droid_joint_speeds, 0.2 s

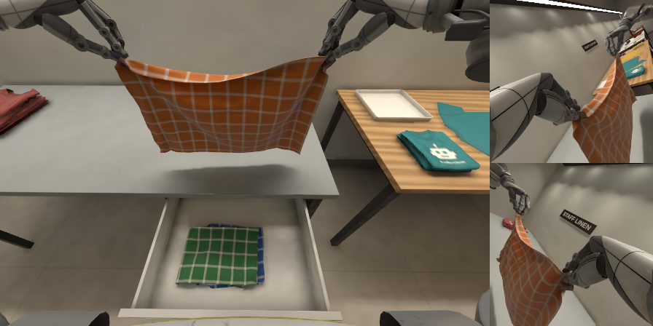R joints 60 88 -31 138 75 -38 40, 557 -174 1230, 40 39 -83, 59 58 56, 0, tips 17 42 136, 27 55 136, 6 54 137, -11 51 131. L joints 145 103 -145 117 -5 24 107, 558 263 1228, 36 -43 -83, -53 64 -56, 0, tips 17 -43 135, 27 -55 136, 6 -55 136, -11 -52 132. Torso joints 667. Base. Head 0 49. Camera 137 0 1362, 66 0 -75, 0 -100 0

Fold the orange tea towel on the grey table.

[0.02, -0.11, -0.08, -0.12, 0.01, -0.03, -0.09, 1.00, 0.000, 0.000, 0.000, 0.000, 0.000, 0.000, 0.000, 0.000, 0.000, 0.000, 0.000, 0.000, -0.20, -0.13, 0.09, -0.05, 0.28, -0.03, -0.25, 1.00, 0.000, 0.000, 0.000, 0.000, 0.000, 0.000, 0.000, 0.000, 0.000, 0.000, 0.000, 0.000, 0.000, -0.151, -0.005, 0.00, 0.00, 0.00]
